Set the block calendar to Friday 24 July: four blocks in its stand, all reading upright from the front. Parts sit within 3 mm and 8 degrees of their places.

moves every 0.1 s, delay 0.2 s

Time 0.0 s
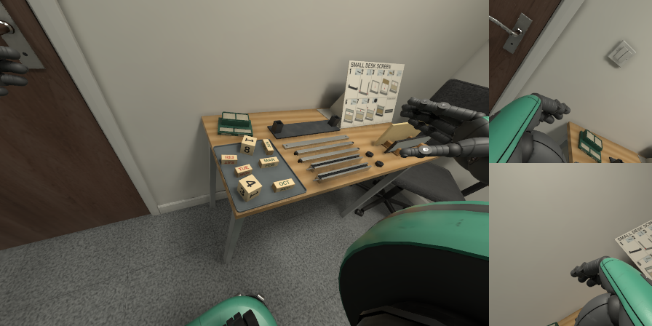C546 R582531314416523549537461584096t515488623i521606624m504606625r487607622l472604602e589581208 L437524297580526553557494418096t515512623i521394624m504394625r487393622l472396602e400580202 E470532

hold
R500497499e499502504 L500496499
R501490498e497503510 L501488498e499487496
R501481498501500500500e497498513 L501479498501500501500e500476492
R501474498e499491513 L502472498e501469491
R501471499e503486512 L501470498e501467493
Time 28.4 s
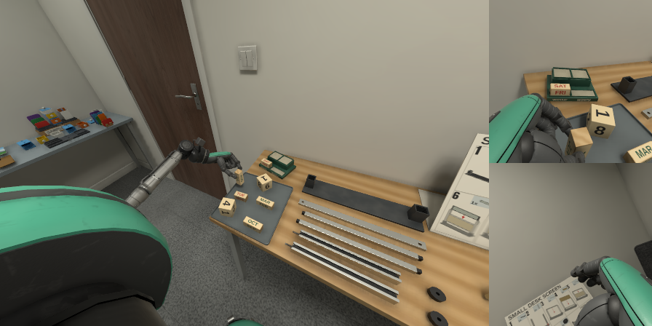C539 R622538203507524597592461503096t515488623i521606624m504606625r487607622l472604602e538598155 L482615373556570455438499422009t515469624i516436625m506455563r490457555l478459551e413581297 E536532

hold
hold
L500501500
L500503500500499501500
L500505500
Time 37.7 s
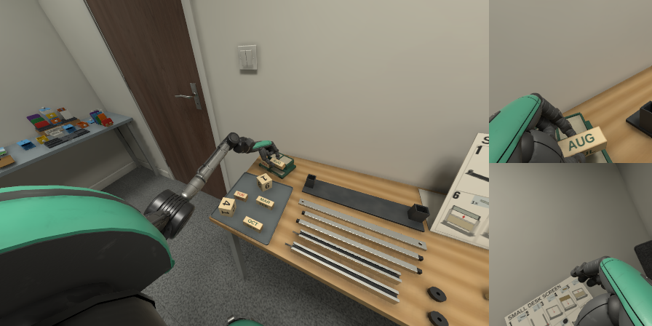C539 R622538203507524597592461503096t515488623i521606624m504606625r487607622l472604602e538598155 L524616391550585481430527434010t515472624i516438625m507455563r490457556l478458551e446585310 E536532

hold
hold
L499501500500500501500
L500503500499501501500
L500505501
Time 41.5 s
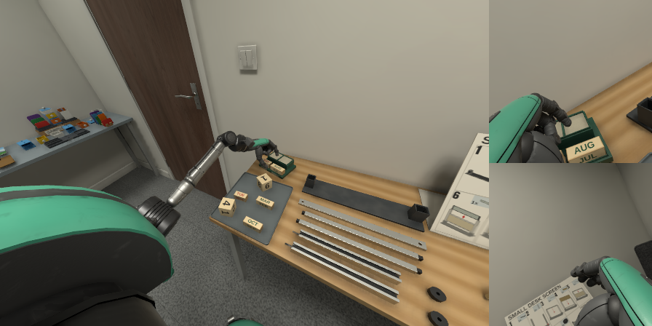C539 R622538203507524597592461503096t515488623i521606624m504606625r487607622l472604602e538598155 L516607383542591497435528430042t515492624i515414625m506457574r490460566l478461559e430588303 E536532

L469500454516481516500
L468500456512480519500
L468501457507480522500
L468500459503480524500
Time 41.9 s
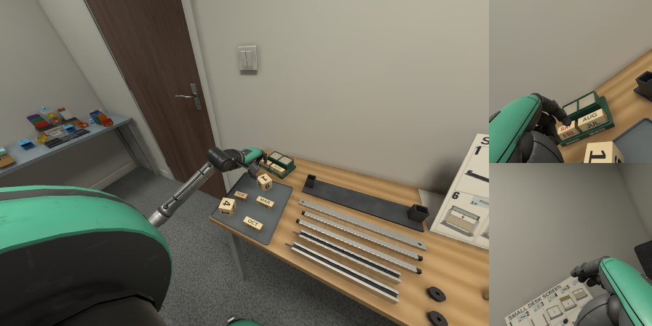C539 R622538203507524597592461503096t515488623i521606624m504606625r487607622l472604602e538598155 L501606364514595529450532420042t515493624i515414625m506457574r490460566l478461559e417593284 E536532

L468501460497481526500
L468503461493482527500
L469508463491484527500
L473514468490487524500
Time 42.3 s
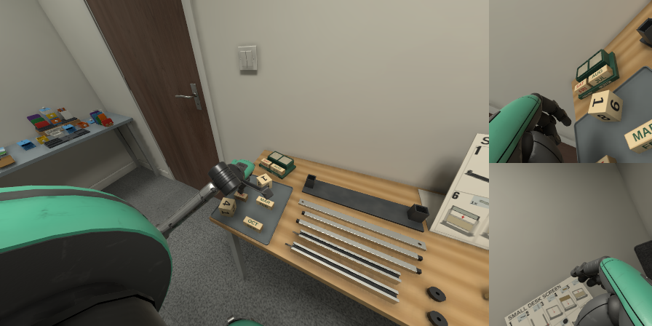C539 R622538203507524597592461503096t515488623i521606624m504606625r487607622l472604602e538598155 L488606349479594526462517409042t515493624i515414625m506457574r490460566l478461559e417595280 E536532

L483521480493492516500
L493521492496496508500
L498514498
hold
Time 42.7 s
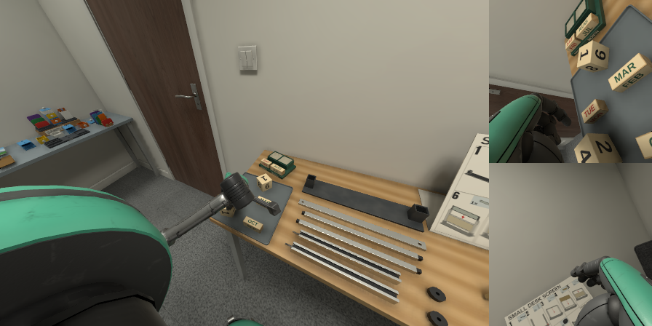C539 R622538203507524597592461503096t515488623i521606624m504606625r487607622l472604602e538598155 L479614340455588514472501404042t515493624i515414625m506457574r490460566l478461559e419596281 E536532

L500501500
hold
L499503501t500497500i500502500
L495511502t500492500i500507500m500500499r500500499
L491518502499501500500t500495500i500504500m500499500r500499500
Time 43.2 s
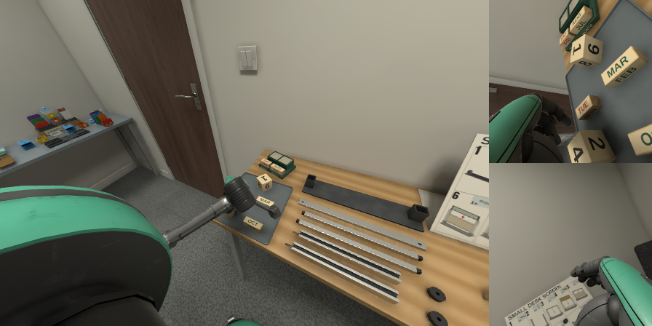C539 R622538203507524597592461503096t515488623i521606624m504606625r487607622l472604602e538598155 L479614340455588513472500404042t515493624i515414625m506457574r490460566l478461559e419596281 E536532

L490520502t500495500i500506500m500499500
L491517502t500497500i500505500m500500501
L495510502i500505500
Lt500497500i500505500
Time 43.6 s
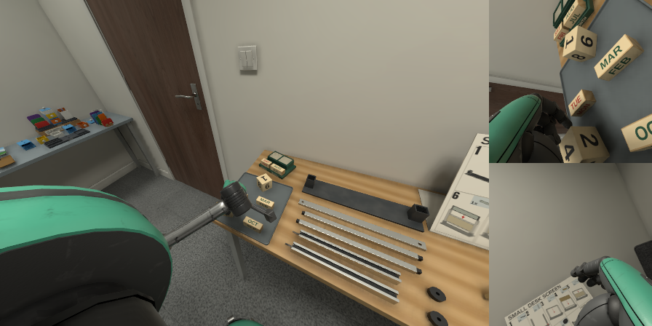C539 R622538203507524597592461503096t515488623i521606624m504606625r487607622l472604602e538598155 L476621341455588513472499404033t515486624i515420625m506456574r490459566l478461559e414595277 E536532

Lt500496500i500504500
Lt501499500i500501500m500500499
Lt501493499i501506499m500500498r500500498l500500499
Lt501488498i501512498m500500497r500500497l501500497
Lt501486498i501514498m500500497
Lt501485498i501515498m500500497r500500497l501499497
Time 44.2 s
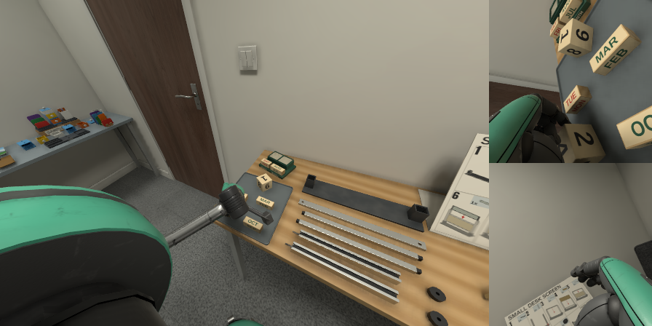C539 R622538203507524597592461503096t515488623i521606624m504606625r487607622l472604602e538598155 L475623341455588513472499404028t515484624i515424625m506456573r490459565l478461559e414594276 E536532

L500497500m500500497r500500497l501499498
L500489500m500500497l501499498
L500477500501500499500m500500497r500500497l500500498
L502462501501499498500e505498513
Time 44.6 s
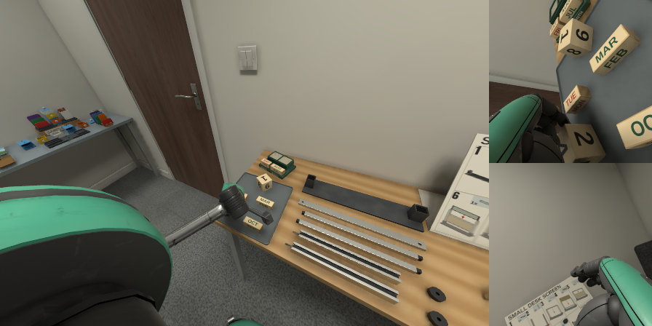C539 R622538203507524597592461503096t515488623i521606624m504606625r487607622l472604602e538598155 L475622341455588513472499404027t515483624i515425625m506456570r490459561l479460555e414594277 E536532

L505454506503497494500m500500497r499500497l500500498e511501517
L514457514507493486500e518506513
L522469522511490479500t500486498i502515497m500500497r500499498l500499498e522511505
L527482527515489474500e520512495
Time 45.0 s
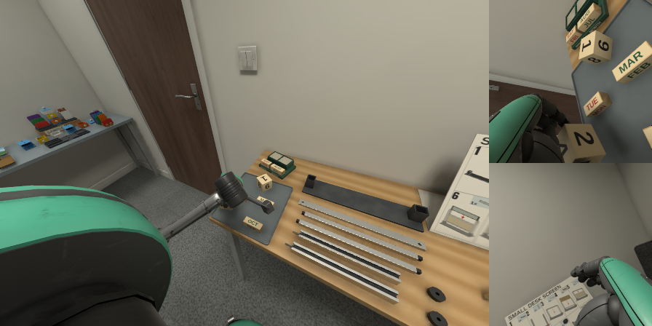C539 R622538203507524597592461503096t515488623i521606624m504606625r487607622l472604602e538598155 L477607343460591515474504403027t515483624i515425625m506456566r490459558l479460553e418595282 E536532

L529494529517489473500e516513488
L531500531519490473500m500499498r499499499l500499499e515513486
L534501533520492473500e517512487
L536502535517493473500e523512491
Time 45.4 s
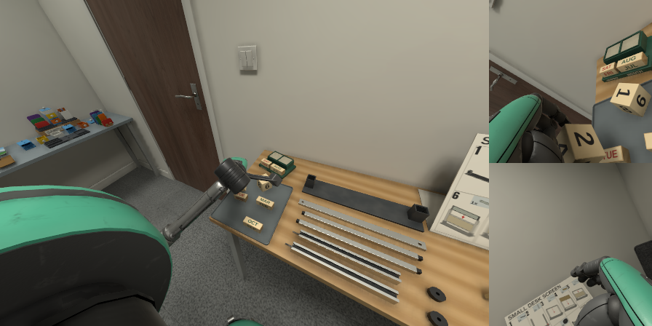C539 R622538203507524597592461503096t515488623i521606624m504606625r487607622l472604602e538598155 L491601356494594534499534406028t514483624i515426625m506456564r490458557l478459551e426600279 E536532

L538501536513494473500e530510497
L539501537508494472500e536508503
L538501537503494471500e540506507
L537501538499493470500e544504509
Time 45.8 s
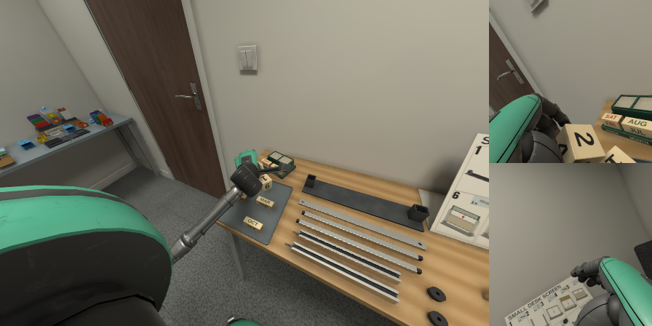C539 R622538203507524597592461503096t515488623i521606624m504606625r487607622l472604602e538598155 L508601372524583551524546415028t514483624i515426625m506455562r490458556l478458551e438604278 E536532

L536502537496492468500e543499513
L535502534495491467500e533493520
L532503532495489467500e522489525
L530509530497488469500e517488525
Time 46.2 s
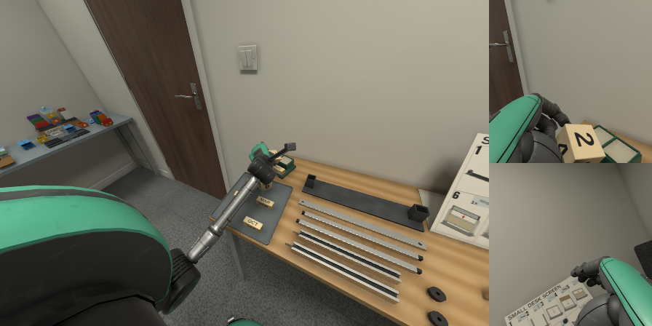C539 R622538203507524597592461503096t515488623i521606624m504606625r487607622l472604602e538598155 L524601387552568552550525417028t514483624i515426625m506455562r490458556l478458551e455604284 E536532

L525515526499489473500e515489520
L516520515500493483500e510494509
L507519506500497493500
L501513500t502485498r500499499
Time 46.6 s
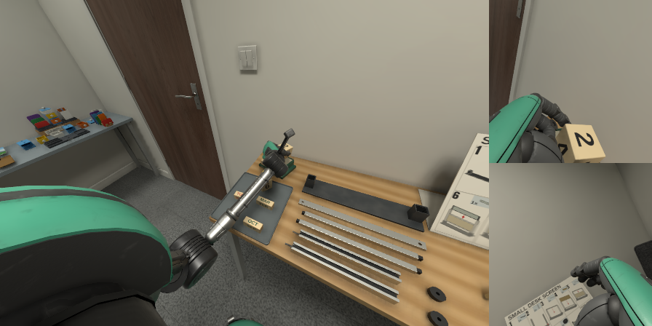C539 R622538203507524597592461503096t515488623i521606624m504606625r487607622l472604602e538598155 L534605398565547560567502426028t514483624i515426625m506455562r490458556l478458551e461600292 E536532

hold
hold
hold
hold
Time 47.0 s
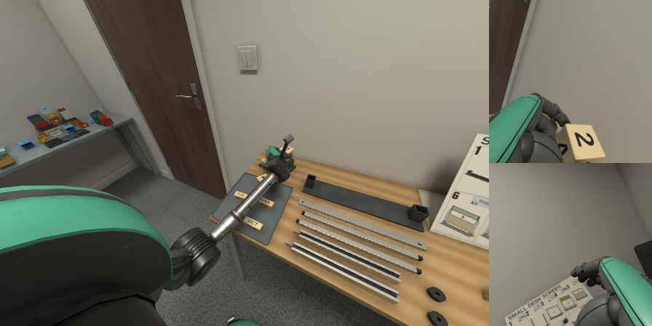C539 R622538203507524597592461503096t515488623i521606624m504606625r487607622l472604602e538599155 L535609398565547560567501426028t514483624i515426625m506455562r490457556l478458550e462600291 E536532

L500502501499500499500
L499504502499499498500e498499503
L499506502e497499504
L499506502500499499500e496499504
L500505501499500498500e498499503
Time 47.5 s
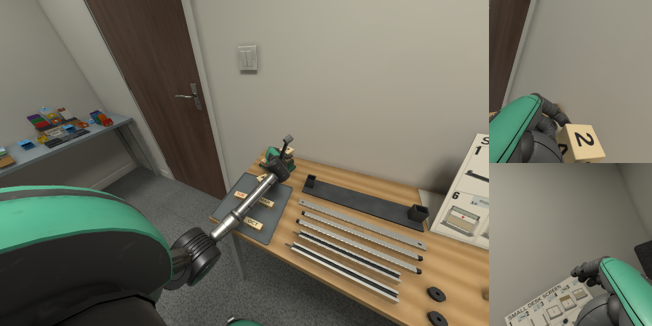C539 R622538203507524597592461503096t515488623i521606624m504606625r487607622l472604602e538598155 L535610398565546560568499427028t514483624i515426625m506455562r490457556l478458550e461600292 E536532

L500505501e498498503
L500505501e499499502
L499505501e500500501
L500506500e500501499
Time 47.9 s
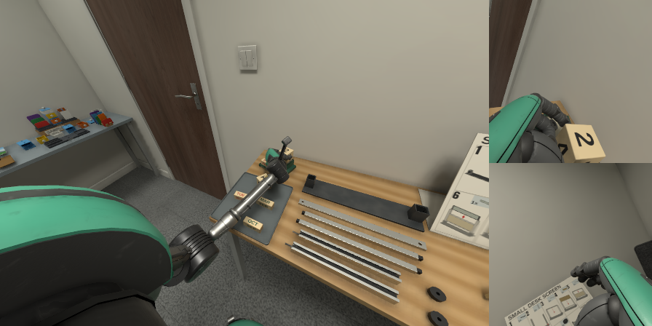C539 R622538203507524597592461503096t515488623i521606624m504606625r487607622l472604602e538598155 L535612399566546560568497427028t514483624i515426625m506455562r490457556l478458550e460599293 E536532

L500505500e500500499
L500502499500499500500
hold
Lt503485497i501514497
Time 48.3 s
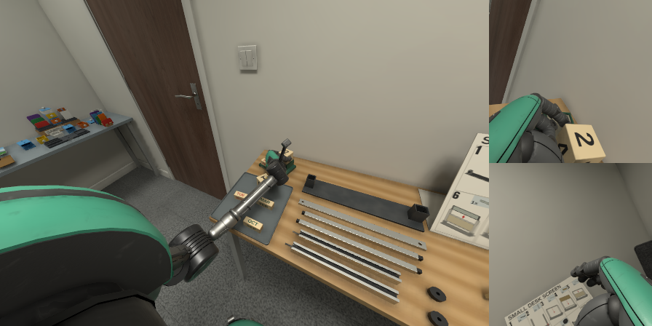C539 R622538203507524597592461503096t515488623i521606624m504606625r487607622l472604602e538598155 L535614399566545560568498427028t514483624i515426625m506455562r490457556l478458550e460599293 E536532

hold
Lt501492499i500507499
Lt499500500i500501500
Lt499501500i500499500
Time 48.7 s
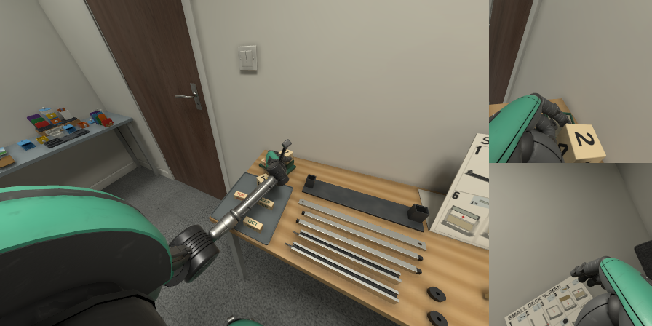C539 R622538203507524597592461503096t515488623i521606624m504606625r487607622l472604602e538598155 L535614399565545560569498427028t515483624i515425625m506455562r490457556l478458550e461599293 E536532

Lt499502500i500499500
Lt500502500i500498500
Lt500503500i500497500
Lt500504500i500494500m500501504r500501504l501502502
Lt500503500m500501506l501502505
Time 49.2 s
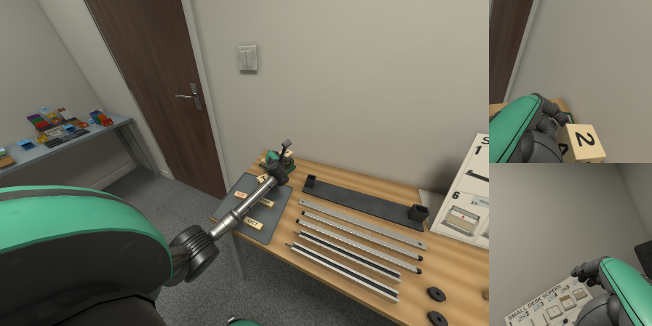C539 R622538203507524597592461503096t515488623i521606624m504606625r487607622l472604602e538598155 L535614399565546560569497427032t514486624i515423625m506455562r490457556l478458550e460599293 E536532

Lt501501500i500497500m500500506r500502507l500501504
Lm500500506l500501506
L500500500m500500506r500500503
Lr500500502l501500504
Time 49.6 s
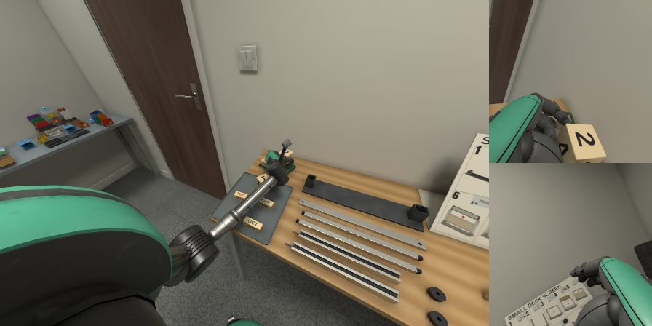C539 R622538203507524597592461503096t515488623i521606624m504606625r487607622l472604602e538598155 L535614399565546560569497427037t515489624i515418625m506456568r490459561l478460555e460599293 E536532

Lr500500502l501500502
Lm500500501
Lr500500502
L500496500
